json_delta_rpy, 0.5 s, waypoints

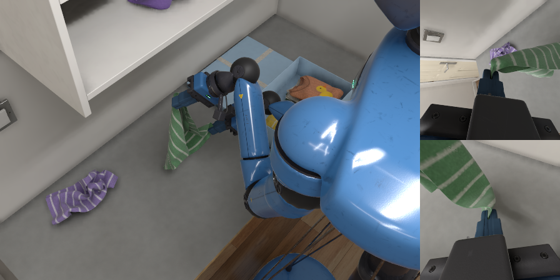R 541 -104 155, 61 46 -64, 61 -79 2, 2. L 552 45 403, 66 44 -61, -38 -50 -78, 2. Base. Camera -56 647 1333, 39 -48 -79, -76 -64 1

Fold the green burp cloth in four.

{"right": {"position": {"x": -17.7, "y": -31.5, "z": 34.3}, "rotation": {"roll": -13.5, "pitch": 5.1, "yaw": 11.1}, "grip": 0.00}, "left": {"position": {"x": -21.2, "y": 28.4, "z": -27.3}, "rotation": {"roll": 4.1, "pitch": 14.4, "yaw": -13.0}, "grip": 0.00}, "base": {"forward": 0.0, "left": 0.1, "turn_left": 0.0}}
